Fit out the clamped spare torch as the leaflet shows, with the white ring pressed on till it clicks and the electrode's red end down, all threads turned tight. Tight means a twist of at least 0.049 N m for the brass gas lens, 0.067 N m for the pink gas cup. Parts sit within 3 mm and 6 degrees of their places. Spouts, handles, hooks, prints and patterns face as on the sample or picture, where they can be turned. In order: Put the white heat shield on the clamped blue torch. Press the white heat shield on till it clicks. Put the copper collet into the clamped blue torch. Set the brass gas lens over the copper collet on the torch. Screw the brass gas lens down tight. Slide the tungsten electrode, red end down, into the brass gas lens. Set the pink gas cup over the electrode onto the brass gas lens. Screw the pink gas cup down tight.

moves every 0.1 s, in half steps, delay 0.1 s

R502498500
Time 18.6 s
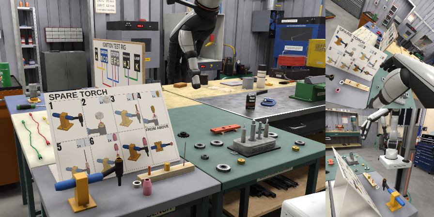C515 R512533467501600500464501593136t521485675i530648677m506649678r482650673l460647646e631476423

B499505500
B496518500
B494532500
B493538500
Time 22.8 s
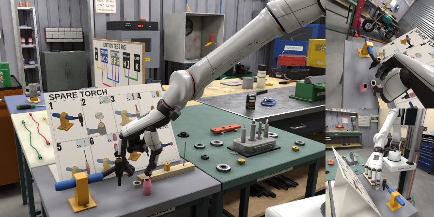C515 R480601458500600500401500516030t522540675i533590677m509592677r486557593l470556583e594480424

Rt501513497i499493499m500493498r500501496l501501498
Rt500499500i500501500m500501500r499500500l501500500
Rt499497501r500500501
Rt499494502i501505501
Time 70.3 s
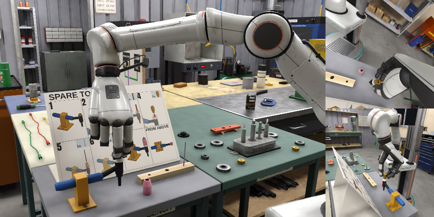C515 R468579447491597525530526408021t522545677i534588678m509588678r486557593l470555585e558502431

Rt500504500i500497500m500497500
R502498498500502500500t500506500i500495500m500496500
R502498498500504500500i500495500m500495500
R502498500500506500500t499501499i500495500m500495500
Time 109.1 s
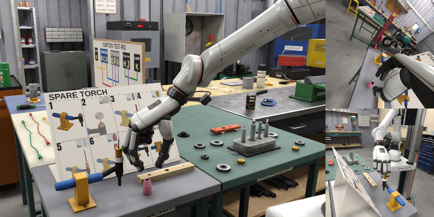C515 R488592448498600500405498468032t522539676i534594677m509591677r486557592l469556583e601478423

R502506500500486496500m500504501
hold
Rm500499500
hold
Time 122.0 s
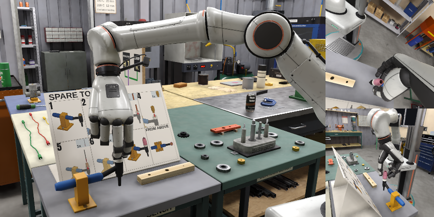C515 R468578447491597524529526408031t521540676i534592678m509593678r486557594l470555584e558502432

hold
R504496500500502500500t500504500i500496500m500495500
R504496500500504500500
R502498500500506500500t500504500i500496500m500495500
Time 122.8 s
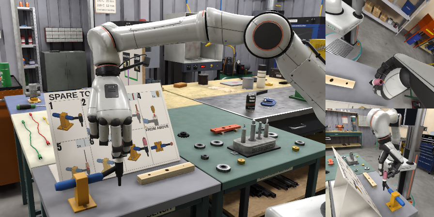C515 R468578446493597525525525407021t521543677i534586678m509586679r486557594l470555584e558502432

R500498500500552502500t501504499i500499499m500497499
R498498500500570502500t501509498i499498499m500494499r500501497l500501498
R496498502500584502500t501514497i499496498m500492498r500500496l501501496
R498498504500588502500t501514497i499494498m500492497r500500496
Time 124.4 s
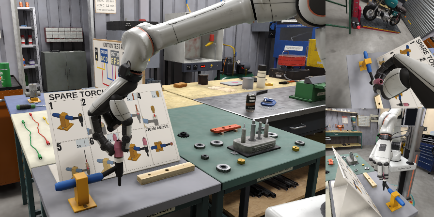C515 R467579447524597491409526531018t522546677i534584678m509586678r486559580l469559572e582484423

R506498502500574498500
R508498503500578498500t499512496r500501499
R508498503500586498500
R508498503500594498500
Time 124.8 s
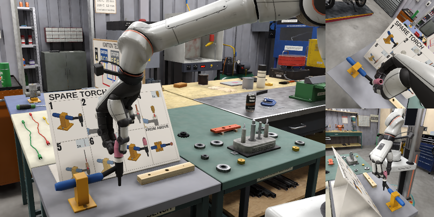C515 R467579447515597479440526576018t522546676i534584678m509586678r486560580l469559572e582484421

R510498501498600498500
R510498501498602498500
R508498499498602496500
R508498497498604496500
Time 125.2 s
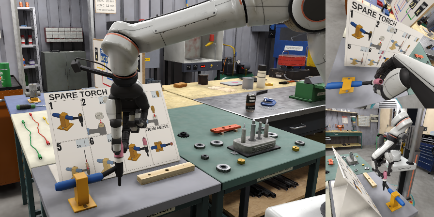C515 R468579448496597474509526596018t522545676i534584678m508586678r486561579l469559572e574488419

R508498497496602498500
R508498495496602500500
R506498494496602500500
R506498494496604500500
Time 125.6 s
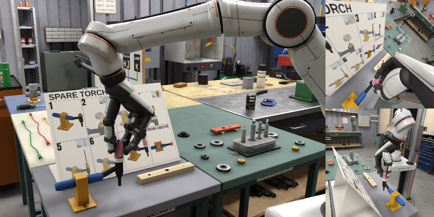C515 R468579447479597485576526560018t522545676i534584677m508585678r486561579l469559572e562496421

R505498492496604500500
R503498492496600502500t499513497i499496499
R502498494496598502500
R500498494498588502500
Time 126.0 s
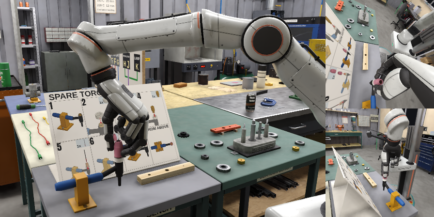C515 R468579447475597504596526487018t521545676i534583677m508585678r486561579l469559572e554505425

R500498496498572504500
R500498496498552504500
R500498498498524504500
hold
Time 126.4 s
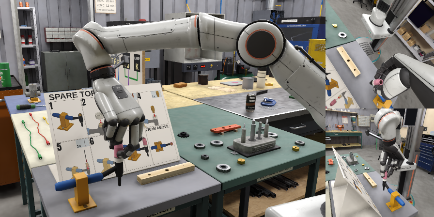C515 R468579447481597517574525438018t520544677i534583677m508585678r486561579l469559572e553506429

R502496500
hold
Rt500507498i499498499m500495498
R502498500500496500500t500501500i500499500m500499500
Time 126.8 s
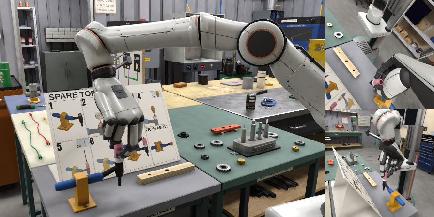C515 R468579447481597517573526436018t520545677i534583678m508585678r486561579l469559572e554506430

R502498500500494500500t500499500i500501500m500501500
R502498500502492502500t500498500i500501500m500502500
R502498500502480502500t500498500i500502500m500502500
R504498500500458500500t500497500i500502500m500503500
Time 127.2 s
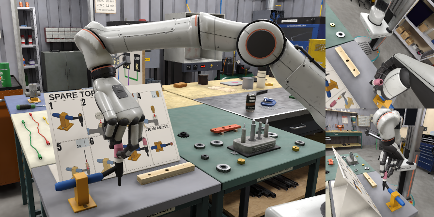C515 R468579447480597516575526439021t520543677i534585678m508587678r486561579l469559572e554506429

R504498502500436500500t500497500i500507500m500505500r500498503l500499502
R504498504502416500500t501498500r501495505l501497508
R504498506502404498500r500498509l500499506
R504498506502398498500t501500500r500499505l500499503
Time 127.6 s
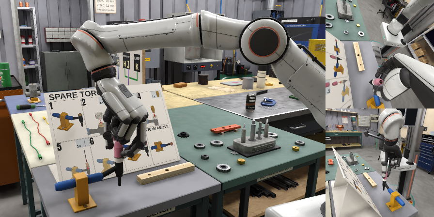C515 R468579447474596505594527479030t520540677i534591678m508592678r486558583l469557575e554504426

R502498506504394498500r500500503l500500502
R500498504504394500500r500500503l501500502
R500498504502394500500r500500503l501500502
R498496504502396500500r500500503l500500502
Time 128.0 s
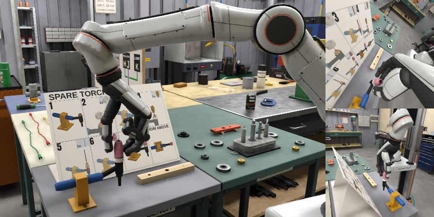C515 R468579447478596485580527553031t521540677i534592678m508592678r486557589l469557580e561498422

R498496504504398500500r500500503l500500502
R498496502504398502500r500500503l500500502
R496496500502394502500l501500502
R496496500502396502500
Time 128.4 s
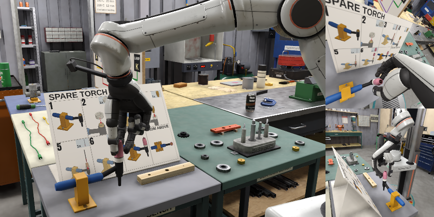C515 R468579447496596474517527595031t521540677i534593678m508592678r486557593l469557582e572489420

R496498498502398502500l501499501
R496498498502408504500
R498496498502414504500l500499501
R500496498500420504500
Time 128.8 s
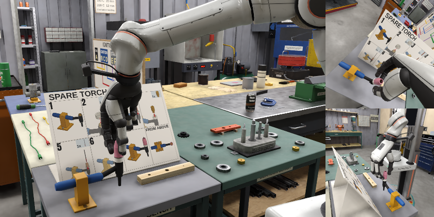C515 R467579447516596478447527580031t521540677i534593678m508592678r486557594l470556584e580485421

R500496498500426502500
R500498498500428502500
R500498496498432502500
R500498496498432502500
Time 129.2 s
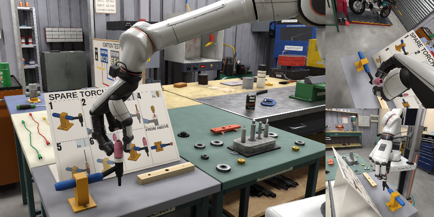C515 R467579447525596491411527536031t521540677i534593678m508592678r486557594l470555585e582484423

R500498498498432502500
R502498498498432502500
R504498496498430502500
R504498496498426500500
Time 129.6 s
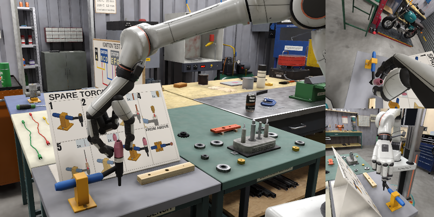C515 R467578447526596504405526487031t521540677i534593678m508592678r486557594l470555585e579486426

R504498496498422500500
R504500496498422500500
R506500496498420500500
R506498496498418498500
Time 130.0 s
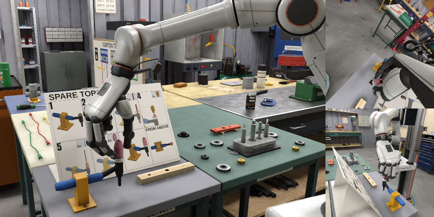C515 R467579447519597518428526435031t521540677i534593678m508592678r486557594l470555585e573490429

R506498498500414498500
R508500499500412498500
R508500499500412496500
R508500499500422496500
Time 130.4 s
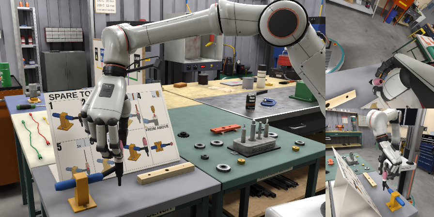C515 R468578447503596526483526405031t521540677i534593678m508592678r486557594l470555585e565496431

R506500500498436496500
R504498500498460496500
hold
hold
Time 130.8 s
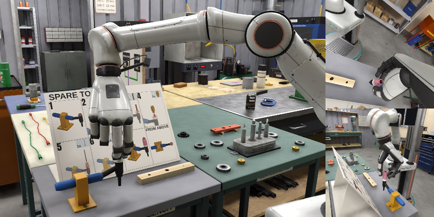C515 R468578447491597524529526408031t521540677i534593678m508592678r486557594l470555585e558502432

hold
hold
R504498498500502500500t500505500i499496500m501495500
R504498500502504500500t500506500i499495500
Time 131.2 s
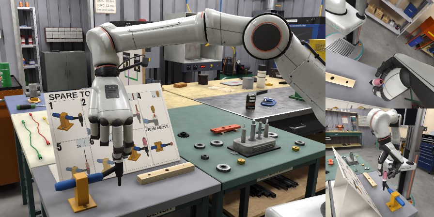C515 R468579447492597524529525408031t521540677i534592678m508592678r486557594l470555585e558502432

R502498500502506500500t500506500i500495500m500495500
R502498498500506500500t500505500i500495500m500494500
R502498498498506502500t500500499i500495500m500499499
R502498500500510502500t500500499i500495500
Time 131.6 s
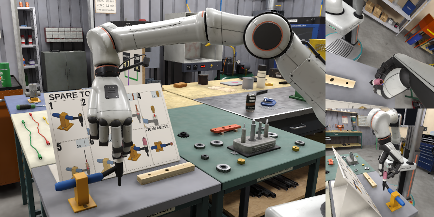C515 R468579447493597525525526407020t521544677i534586678m509587679r486557594l470555585e558502432

R500498500500528500500t500505499i500499500m500497499
R498498500500550500500t501510498i499498499m499493499r500500498l501500498
R498498500500570502500t501515497i499496498m499492498r500500496l501501496
R498498500500584502500t501516496i499493498m499491497r500500496
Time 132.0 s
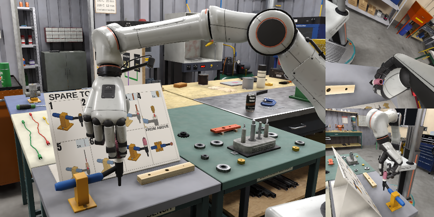C515 R468579447501597526499526403019t522545677i534585678m509586679r486557593l470555583e560500432

R498498502500588502500r500500496l501501496
R498498504500588504500i499494498r500500496l501501497
R500498504502584504500r500500496l501501497
R500498504502582504500r499501496l500501497
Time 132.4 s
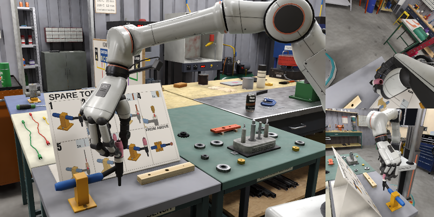C515 R467579447518597519439526425018t522546677i534584678m508586679r486557587l470557579e569493431

R500498504502580502500m500491496r499501496l500500497
R502498504502576502500r500501496l500501497
R502498504502572502500
R504498504502572502500r500501497l500501497
